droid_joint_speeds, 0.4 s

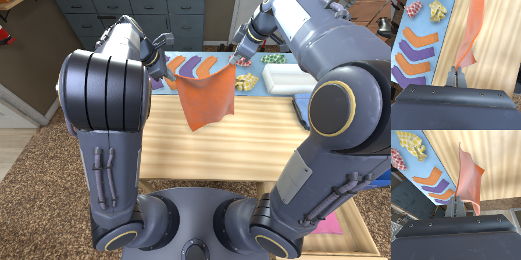R joints -54 28 -57 74 20 67 106, 551 -117 1202, 37 27 -89, -90 36 -27, 2. L joints -55 41 -74 85 51 69 -108, 550 110 1121, 31 -41 -86, -95 -19 -25, 3. Torso joints 527. Base. Camera 43 2 1527, 54 2 -84, 3 -100 0

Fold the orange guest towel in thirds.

[0.33, 0.09, 0.23, -0.17, 0.12, 0.20, -0.55, 1.00, 0.00, 0.08, -0.09, -0.47, -0.37, 0.33, 0.16, 1.00, 0.000, 0.000, 0.000, 0.000]
